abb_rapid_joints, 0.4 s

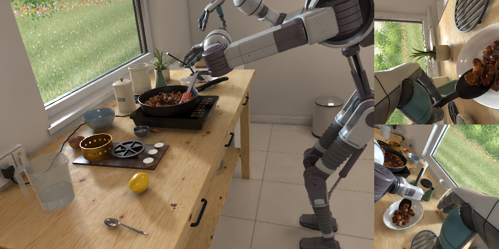R joints 73 57 -21 106 80 -92 -2, 681 -365 1214, -1 -1 -100, 82 58 -1, 119, tips 21 -14 152, 30 130 154, 6 130 155. L joints 93 10 -83 96 10 -92 19, 789 -124 1042, 54 62 -58, -76 65 -1, 13, tips 21 -39 153, 30 -71 155, 6 -73 154. Torso joints 497. Base. Camera 211 1469 1461, 33 -84 -43, -94 -32 -10
T_ROB_R: MoveAbsJ [73.2,57.5,-21.3,106.2,79.5,-91.9,-2.0], vmax, fine, tool0;
T_ROB_R: g_MoveTo 119.0;
T_ROB_R: Set_thumb [21.3,-13.7,151.9];
T_ROB_R: Set_index [29.9,129.6,153.6];
T_ROB_R: Set_middle [5.8,130.3,154.5];
T_ROB_L: MoveAbsJ [92.7,9.9,-83.5,95.5,9.6,-92.3,19.1], vmax, fine, tool0;
T_ROB_L: g_MoveTo 13.0;
T_ROB_L: Set_thumb [21.2,-38.5,153.0];
T_ROB_L: Set_index [30.1,-71.1,154.9];
T_ROB_L: Set_middle [5.8,-72.8,154.4];
Set_torso [496.7];
Set_base [0.0,0.0,0.0];

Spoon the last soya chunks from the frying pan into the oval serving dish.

T_ROB_R: MoveAbsJ [73.1,57.5,-21.3,106.2,79.5,-91.8,-2.0], vmax, fine, tool0;
T_ROB_R: Set_thumb [21.2,-13.5,151.9];
T_ROB_R: Set_index [30.0,129.5,153.6];
T_ROB_R: Set_middle [5.7,130.2,154.5];
T_ROB_L: MoveAbsJ [96.6,0.2,-100.0,92.4,-7.4,-105.1,15.7], vmax, fine, tool0;
T_ROB_L: g_MoveTo 0.0;
T_ROB_L: Set_thumb [23.5,-53.8,148.9];
T_ROB_L: Set_index [29.1,-58.2,150.0];
T_ROB_L: Set_middle [5.9,-69.4,153.2];
Set_base [0.2,0.1,0.0];
